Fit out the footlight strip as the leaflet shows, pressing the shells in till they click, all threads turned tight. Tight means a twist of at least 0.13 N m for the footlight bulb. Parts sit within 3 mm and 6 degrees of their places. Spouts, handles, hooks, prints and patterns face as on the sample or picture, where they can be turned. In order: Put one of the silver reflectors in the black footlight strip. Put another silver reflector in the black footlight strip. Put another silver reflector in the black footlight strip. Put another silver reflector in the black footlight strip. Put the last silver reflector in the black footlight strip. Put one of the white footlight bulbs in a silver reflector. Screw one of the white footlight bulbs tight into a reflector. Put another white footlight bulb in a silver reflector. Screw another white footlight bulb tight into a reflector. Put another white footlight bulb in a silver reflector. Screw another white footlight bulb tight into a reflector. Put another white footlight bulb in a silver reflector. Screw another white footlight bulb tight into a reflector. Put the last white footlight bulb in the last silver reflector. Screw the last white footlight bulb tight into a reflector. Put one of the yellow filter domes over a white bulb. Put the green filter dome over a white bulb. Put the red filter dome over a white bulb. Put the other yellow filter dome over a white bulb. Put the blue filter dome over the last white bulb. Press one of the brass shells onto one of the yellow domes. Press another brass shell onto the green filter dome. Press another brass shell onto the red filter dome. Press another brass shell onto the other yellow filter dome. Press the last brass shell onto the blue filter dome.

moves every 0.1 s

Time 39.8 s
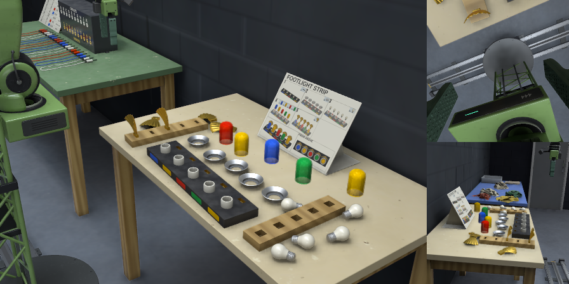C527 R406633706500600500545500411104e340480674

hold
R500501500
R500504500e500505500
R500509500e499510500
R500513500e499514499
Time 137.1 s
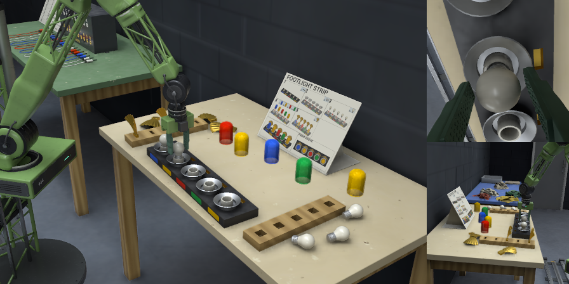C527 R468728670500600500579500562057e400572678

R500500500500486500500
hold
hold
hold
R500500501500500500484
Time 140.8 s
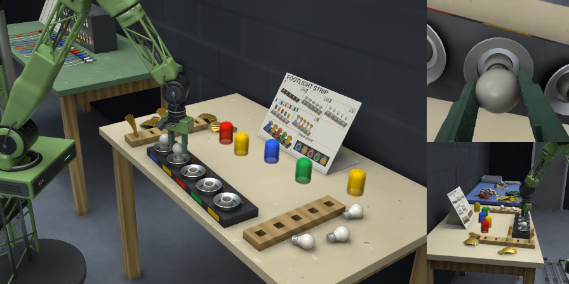C527 R468729670500600500418500557043e401572678

R500500501500539500500
R500500501500539500500
R500500501500539500500
R500500501501539500500
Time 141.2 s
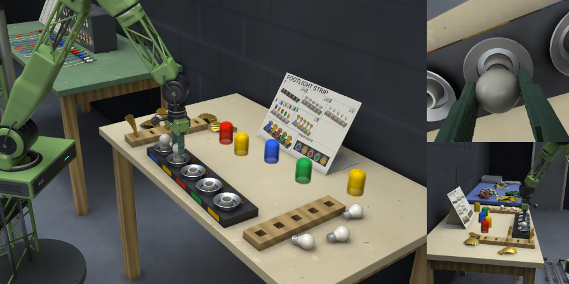C527 R468729670500600500457500590043e401572678

R500500501501536500500
R500500501500522500500
R500499501500508500500
hold
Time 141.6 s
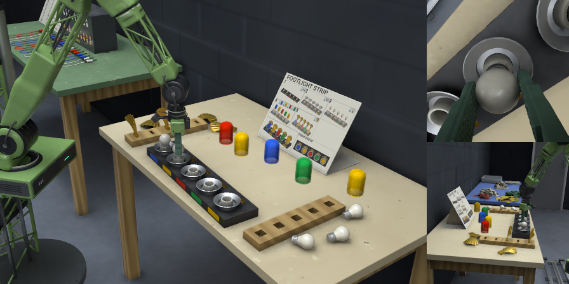C527 R468729670500600500491500600043e401572678

hold
R500499500501499500512
hold
hold
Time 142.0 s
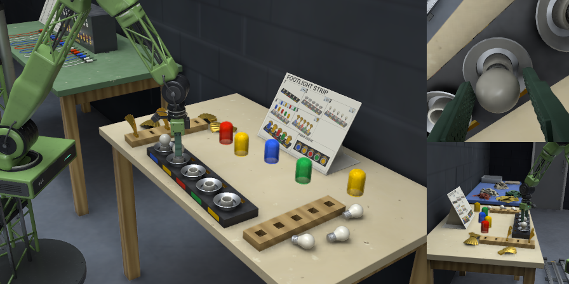C527 R468729670500600501491499600055e400572678

hold
R500501500500497500500
R500500500500483500500
R500500500500469500500
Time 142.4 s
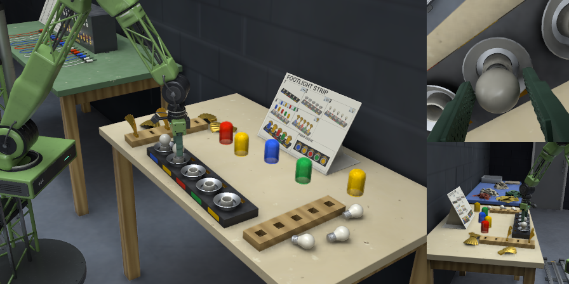C527 R468729670500600501473499596055e401572678

R500500500500463500500
R500500500500461500500
R500500500500461500500
R500500500500461500500
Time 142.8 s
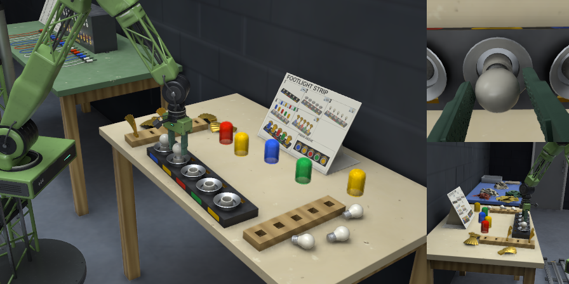C527 R468729670500600501429500571055e401572678

R500500500500461500500
R500500500500461500500
R500500500500461500500
R500500500500462500500
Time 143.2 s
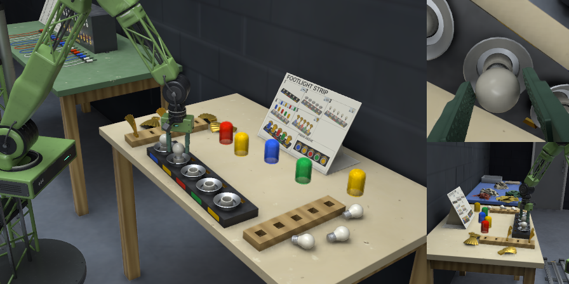C527 R468729670500600500401500511055e401572678

R500500500500462499500
R500500500500461499500
R500500500500461500500
R500500500500461500500
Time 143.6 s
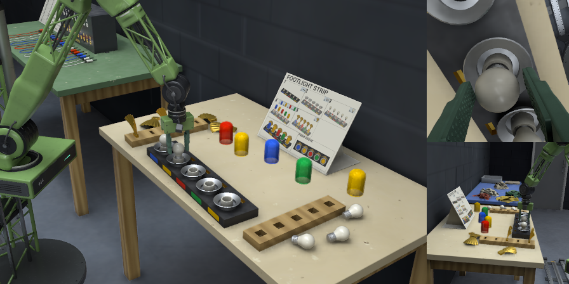C527 R468729670500600500411500454055e401572678

R500500500500461500500
R500500500500462500500
R500500500500462500500
R500500500500461500500
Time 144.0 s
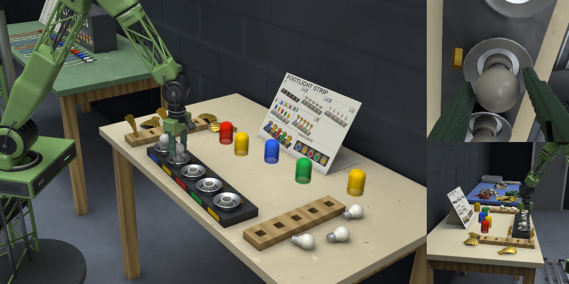C527 R468729670500600501452500412055e401572678

R500500500500461500500
R500500500500461500500
R500500500500461500500
R500500500500461500500
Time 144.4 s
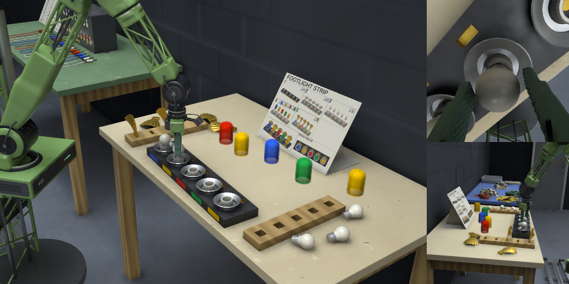C527 R468729670500600500510500400055e401572678

R500500500500462500500
R500500500500462499500
R500500500500461499500
R500500500500461500500
